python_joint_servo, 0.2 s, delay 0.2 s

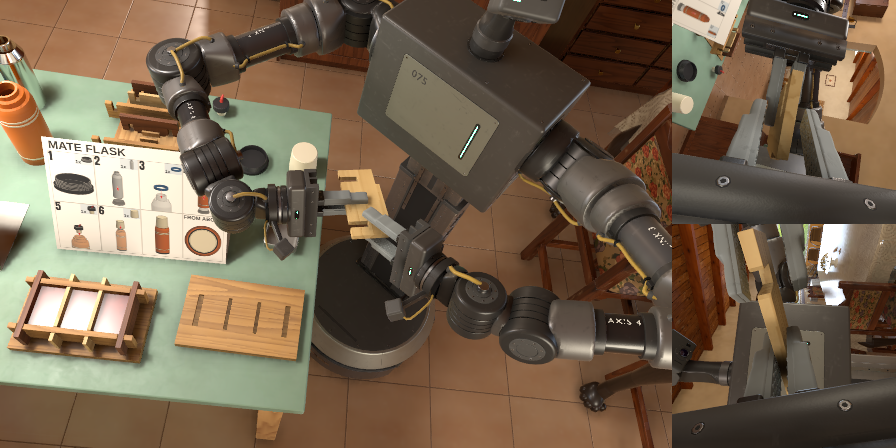R joints 82 25 -81 98 -16 66 -28, 391 25 551, -75 66 4, 15 23 -96, 7. L joints -54 132 47 127 14 25 -3, 419 69 566, -9 -97 -24, -15 -23 96, 32. Torso joints 897. Camera 836 235 1286, -45 -24 -86, -67 73 14
right.servo_j([1.424, 0.442, -1.414, 1.705, -0.285, 1.155, -0.484])
right.gripper.move(0.007)
left.servo_j([-0.946, 2.301, 0.828, 2.213, 0.244, 0.430, -0.046])
left.gripper.move(0.032)
torso.move(0.897)

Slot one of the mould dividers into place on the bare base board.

right.servo_j([1.425, 0.440, -1.414, 1.707, -0.285, 1.152, -0.483])
right.gripper.move(0.000)
left.servo_j([-0.919, 2.254, 0.812, 2.207, 0.230, 0.484, -0.045])
